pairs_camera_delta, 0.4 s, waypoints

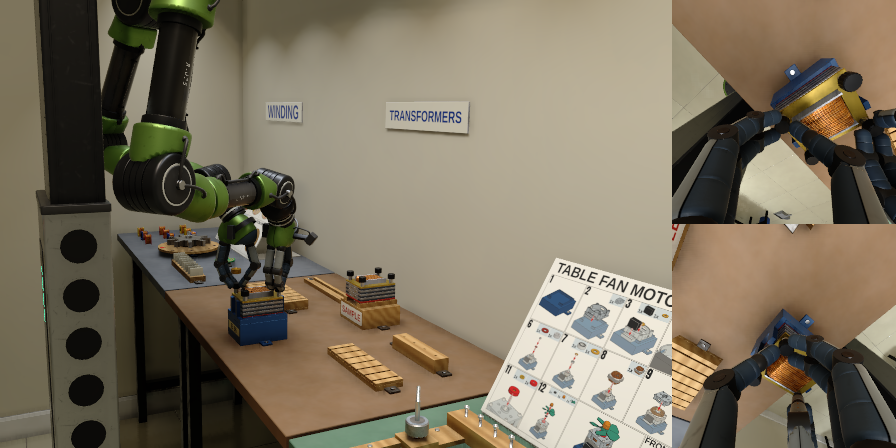R -128 133 1484, -7 98 18, -31 15 -94, 8, tips 0 -13 145, 12 13 146, -12 11 146. L -227 130 1503, -4 99 12, 96 7 -27, 8, tips 0 14 145, 12 -11 147, -12 -10 147. Base. Camera 1340, 2 -98 -17

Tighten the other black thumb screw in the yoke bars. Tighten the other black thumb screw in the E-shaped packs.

R: position x=+0 y=-1 z=+0 rotation rx=+0.0 ry=-3.2 rz=-0.6 grip=-8 thumb thumb_x=+0 thumb_y=+3 thumb_z=-1 index index_x=+0 index_y=-3 index_z=-1 middle middle_x=+0 middle_y=-3 middle_z=-1 | L: position x=+1 y=-1 z=+0 rotation rx=+0.1 ry=-3.1 rz=-0.5 grip=-8 thumb thumb_x=+0 thumb_y=-4 thumb_z=-1 index index_x=+0 index_y=+3 index_z=-1 middle middle_x=+0 middle_y=+3 middle_z=-1 | base forward=+0 left=+0 turn_left=+0.0
